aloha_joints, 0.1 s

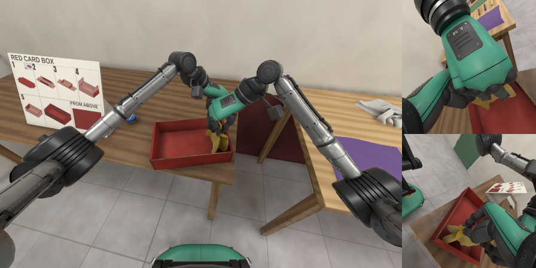R joints 49 28 -34 103 76 -92 -51, 467 -59 941, 12 1 -99, -14 99 -1, 0, tips 16 37 124, 22 49 125, 8 51 126, -12 48 122, -27 49 110. L joints 67 14 -53 79 70 -75 -29, 546 -55 941, 4 1 -100, -22 98 0, 0, tips 17 -38 125, 22 -52 126, 6 -51 125, -12 -47 122, -28 -49 109. Torso joints 255. Base. Head 0 42. Camera 132 0 1306, 66 0 -75, 0 -100 0
[1.164, 0.247, -0.921, 1.373, 1.215, -1.310, -0.505, 0.00, 0.017, -0.038, 0.125, 0.022, -0.052, 0.126, 0.006, -0.051, 0.125, -0.012, -0.047, 0.122, -0.028, -0.049, 0.109, 0.848, 0.492, -0.599, 1.790, 1.318, -1.599, -0.886, 0.00, 0.016, 0.037, 0.124, 0.022, 0.049, 0.125, 0.008, 0.051, 0.126, -0.012, 0.048, 0.122, -0.027, 0.049, 0.110, 0.255, 0.000, 0.000, 0.000, -0.001, 0.734]

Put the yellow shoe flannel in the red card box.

[1.162, 0.213, -0.936, 1.339, 1.195, -1.287, -0.506, 0.00, 0.021, -0.077, 0.103, 0.018, -0.028, 0.114, 0.005, -0.040, 0.119, -0.012, -0.047, 0.122, -0.028, -0.049, 0.109, 0.825, 0.521, -0.584, 1.786, 1.332, -1.594, -0.924, 0.00, 0.020, 0.075, 0.104, 0.018, 0.028, 0.114, 0.005, 0.038, 0.119, -0.012, 0.047, 0.122, -0.027, 0.049, 0.110, 0.255, 0.000, 0.000, 0.000, -0.003, 0.734]
